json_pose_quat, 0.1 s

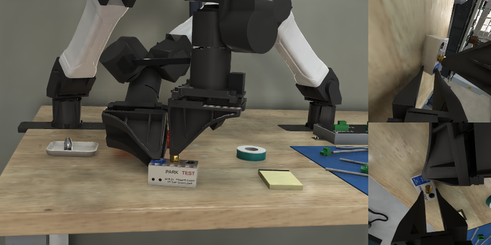R 439 -125 54, 2 1 -100, -91 42 -1, 26. L 418 -151 25, 82 -22 -53, 51 -16 85, 25. Camera 1105 -252 226, -96 20 -20, 19 98 5
{"right": {"position": [0.439, -0.125, 0.054], "rotation": [0.008, -0.541, 0.841, -0.002], "gripper": 0.026}, "left": {"position": [0.418, -0.151, 0.025], "rotation": [0.380, 0.699, 0.527, 0.299], "gripper": 0.025}}

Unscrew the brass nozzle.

{"right": {"position": [0.440, -0.125, 0.054], "rotation": [0.010, -0.348, 0.937, 0.001]}, "left": {"gripper": 0.024}}
